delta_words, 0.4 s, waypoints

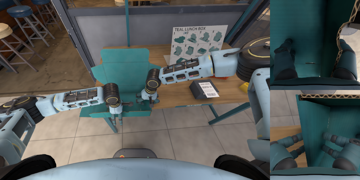R 70 544 295, -7 100 0, -100 -7 -3, 32, tips 19 -25 111, 19 23 110, -19 23 111, -19 -25 112. L -99 564 236, 0 100 3, 2 3 -100, 112, tips 19 66 131, 19 -66 131, -19 -66 131, -19 67 131. Base. Head 0 54. Camera 1356, 0 81 58, 100 0 0

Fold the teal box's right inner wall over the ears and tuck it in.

R right 2 down 5 away 1 tipleft 3 close 19t500505497i500495497m500495498r500507497 L left 1 down 5 tipnear 2 close 1t500499500i500503500m500501501r500499501 B500500500
